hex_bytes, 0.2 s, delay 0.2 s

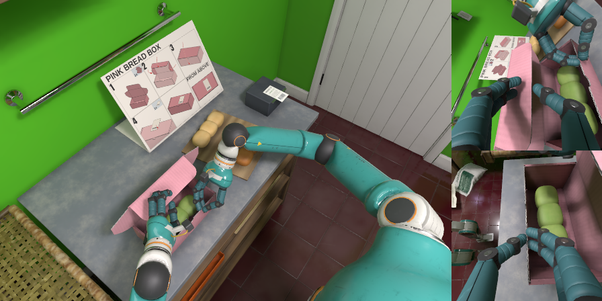R -62 845 442, -38 79 -49, -79 0 61, 0, tips 0 -7 145, 12 7 146, -12 7 146. L -149 751 408, -1 33 95, 39 87 -30, 21, tips 0 19 145, 12 -17 147, -12 -23 147. Base. Camera 916, 0 79 61, 100 0 0

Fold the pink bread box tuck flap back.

800800800800800800FFF8008008008008188118007FF80D800800800800800800E5B8007C47F48008427F48007E8802800800800
